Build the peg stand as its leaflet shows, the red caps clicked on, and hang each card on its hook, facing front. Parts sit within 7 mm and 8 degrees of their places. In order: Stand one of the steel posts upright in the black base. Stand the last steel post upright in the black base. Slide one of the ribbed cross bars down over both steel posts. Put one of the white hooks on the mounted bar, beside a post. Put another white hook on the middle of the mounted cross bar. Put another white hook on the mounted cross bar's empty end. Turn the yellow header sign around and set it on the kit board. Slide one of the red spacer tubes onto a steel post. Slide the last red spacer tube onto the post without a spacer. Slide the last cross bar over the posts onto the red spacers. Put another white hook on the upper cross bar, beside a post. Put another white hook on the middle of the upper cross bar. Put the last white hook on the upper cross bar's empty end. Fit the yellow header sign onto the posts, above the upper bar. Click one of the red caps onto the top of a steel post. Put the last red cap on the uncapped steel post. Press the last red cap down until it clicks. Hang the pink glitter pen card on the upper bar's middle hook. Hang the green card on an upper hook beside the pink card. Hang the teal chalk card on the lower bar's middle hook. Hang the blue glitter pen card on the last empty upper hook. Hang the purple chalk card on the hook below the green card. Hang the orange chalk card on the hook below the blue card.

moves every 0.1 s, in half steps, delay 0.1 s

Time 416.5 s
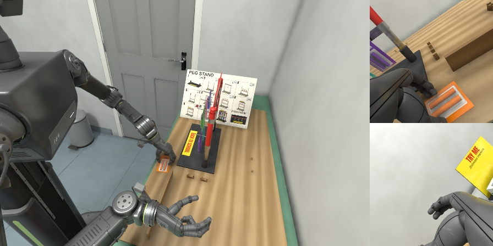C537 R517618313591493542542500409054t512506605i520573605m505572605r492534555l482532550e419622261 L484670398498599486401499513036t513485605i520438605m506433605r492466555l482467549e409622462

Lt503477493i498513497m500510497
Lt503476493i498516496m500511497r500500498l501499498
Lr500500498
Lr500500498l500500498
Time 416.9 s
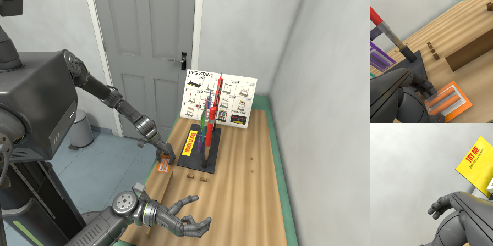C537 R517618313591493542542500409054t512506605i520573605m505572605r492534555l482532550e419622261 L484670398498599486401499513032t512482604i520438605m505437604r492466552l483466547e409622462

Lm500510498r500500498l500500498
hold
Lr500500498l500500498
L498490500
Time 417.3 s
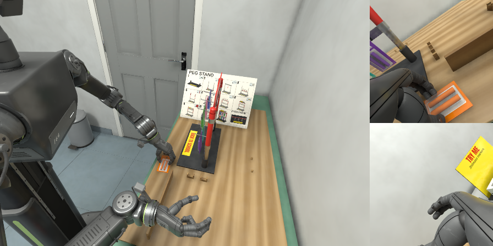C537 R517618313590493542542500409054t512506605i520573605m505572605r492534555l482532550e419622261 L484670398498599486401499513032t512482604i520438605m506437605r492466549l482466544e409622462

L498476500
L501458508504506496500r500499499l500499499
L506446522509514487500
L513442537517522481500
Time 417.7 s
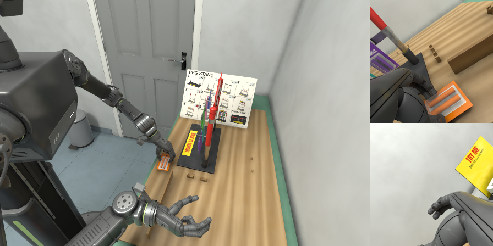C537 R517618313590493542542500409054t512506605i520573605m505572605r492534555l482532550e419622261 L485664399500599488401502516032t512482604i520438605m506437605r492466548l482465543e410620464

L518448553520528476500
L523456560520532474500t504476493m499510497r499499499
L525464564520534474500
L525470564520534472500
